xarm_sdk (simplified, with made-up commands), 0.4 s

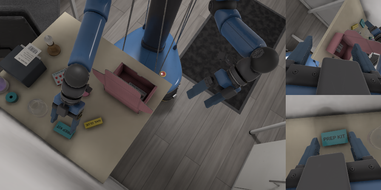R 710 -165 61, 61 -9 -79, -13 -99 0, 70. L 483 255 209, 50 -45 -74, 17 -79 59, 94. Base. Camera 787 73 898, -33 0 -94, -34 93 12
right.set_servo_cartesian([710.1, -164.6, 60.9, 179.8, -37.9, -7.6])
right.set_gripper_position(636)
left.set_servo_cartesian([483.3, 255.3, 208.6, 141.3, -18.3, 26.3])
left.set_gripper_position(850)
base.move(0.0, 0.0, 0.0)

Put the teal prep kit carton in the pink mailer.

right.set_servo_cartesian([726.1, -165.8, 23.4, 179.8, -37.9, -8.1])
left.set_servo_cartesian([484.1, 255.5, 208.5, 141.3, -18.3, 26.3])
base.move(0.0, -0.1, 0.0)
